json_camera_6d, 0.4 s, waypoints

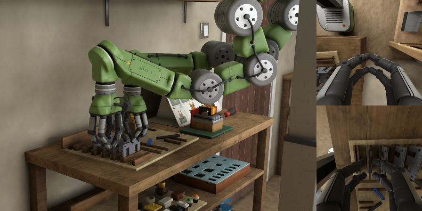R -90 108 1526, -2 97 22, -84 -14 52, 13, tips 18 -15 147, 18 15 146, -18 15 147, -18 -15 147. L -151 111 1295, -1 98 22, -60 17 -78, 0, tips 18 7 146, 18 -6 146, -18 -6 146, -18 7 145. Base. Camera 536, 2 -97 -22
{"right": {"position": [-0.090, 0.108, 1.526], "rotation": [-0.541, 0.179, -0.822, -0.841, -0.138, 0.523], "gripper": 0.013, "thumb": [0.018, -0.015, 0.147], "index": [0.018, 0.015, 0.146], "middle": [-0.018, 0.015, 0.147], "ring": [-0.018, -0.015, 0.147]}, "left": {"position": [-0.151, 0.111, 1.295], "rotation": [0.803, 0.142, -0.579, -0.596, 0.170, -0.785], "gripper": 0.000, "thumb": [0.018, 0.007, 0.146], "index": [0.018, -0.006, 0.146], "middle": [-0.018, -0.006, 0.146], "ring": [-0.018, 0.007, 0.145]}, "base": [0.000, 0.000, 0.000]}

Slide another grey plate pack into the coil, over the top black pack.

{"right": {"position": [-0.090, 0.124, 1.529], "rotation": [-0.540, 0.177, -0.822, -0.841, -0.139, 0.523], "gripper": 0.013, "thumb": [0.018, -0.015, 0.147], "index": [0.018, 0.015, 0.147], "middle": [-0.018, 0.015, 0.147], "ring": [-0.018, -0.015, 0.147]}, "left": {"position": [-0.151, 0.110, 1.295], "rotation": [0.803, 0.142, -0.579, -0.596, 0.169, -0.785], "gripper": 0.000, "thumb": [0.018, 0.004, 0.145], "index": [0.018, -0.003, 0.145], "middle": [-0.018, -0.003, 0.144], "ring": [-0.018, 0.003, 0.144]}, "base": [0.000, 0.000, 0.000]}
